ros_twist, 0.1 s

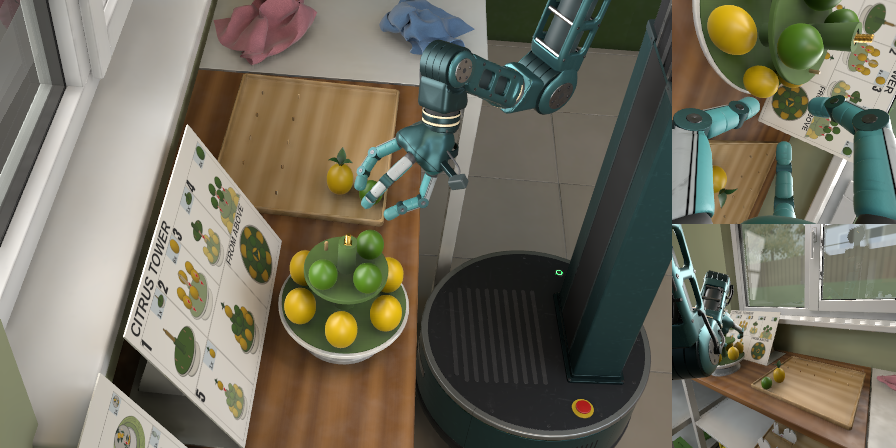R 422 263 196, 65 35 -68, 75 -14 65, 57, tips 0 -37 153, 32 18 152, -32 19 153. Base. Camera 504 1354 1320, -1 -68 -74, -100 -2 4

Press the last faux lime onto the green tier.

twist: {linear: {x: 0.011, y: -0.063, z: -0.046}, angular: {x: -0.24, y: -0.25, z: 0.59}}
gripper: {position: 0.057}
thumb: {thumb_x: 0.000, thumb_y: 0.000, thumb_z: 0.000}
index: {index_x: 0.000, index_y: 0.000, index_z: 0.000}
middle: {middle_x: 0.000, middle_y: 0.000, middle_z: 0.000}
cmd_vel: {linear: {x: 0.000, y: 0.000}, angular: {z: 0.00}}
